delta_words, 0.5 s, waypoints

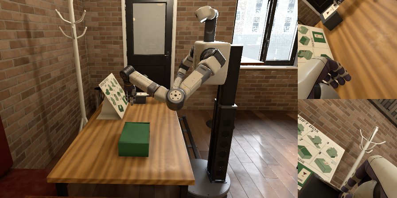R -4 534 1699, -89 45 3, -45 -89 2, 0, tips 15 39 124, 16 52 126, 6 44 63, -10 41 57, -22 41 52. L -106 434 1190, -1 99 -14, -3 -14 -99, 50, tips 15 -14 124, 21 -79 125, 4 -79 125, -12 -80 122, -27 -82 109. Base. Camera 1413, 0 33 95, 100 0 0

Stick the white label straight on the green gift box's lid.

R right 20 up 7 near 1 tipaway 0 open 1t501509497i502487495m500501500r500502499l500501499 L right 0 open 1t500500500i500500500m500500500l500500500 B500500500
